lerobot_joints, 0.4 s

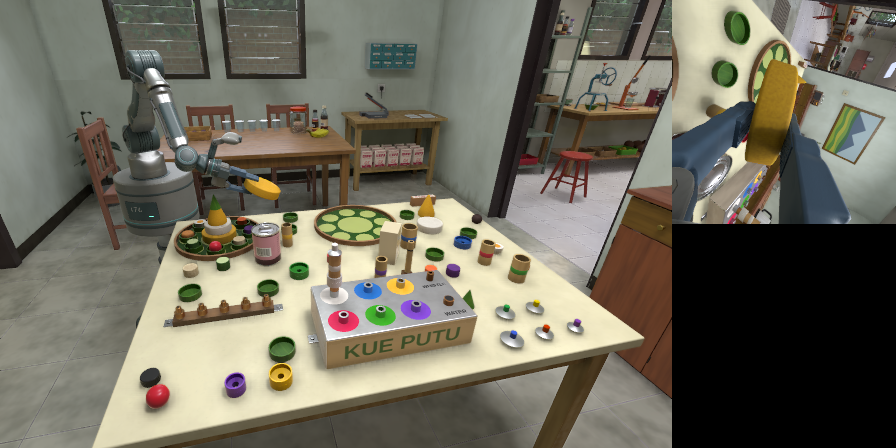R joints -45 36 109 100 56 -53, 334 584 240, -27 88 -39, -11 37 92, 35. Torso joints 269. Base. Camera 1584 934 694, -89 -3 -45, -4 100 1
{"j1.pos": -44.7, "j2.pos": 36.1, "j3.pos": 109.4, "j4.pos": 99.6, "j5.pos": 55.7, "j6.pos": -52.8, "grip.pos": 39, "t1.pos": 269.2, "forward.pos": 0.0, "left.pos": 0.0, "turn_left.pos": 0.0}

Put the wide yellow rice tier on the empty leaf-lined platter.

{"j1.pos": -44.6, "j2.pos": 36.1, "j3.pos": 109.3, "j4.pos": 99.7, "j5.pos": 55.8, "j6.pos": -52.8, "grip.pos": 38, "t1.pos": 269.3, "forward.pos": -13.8, "left.pos": 8.9, "turn_left.pos": 0.0}
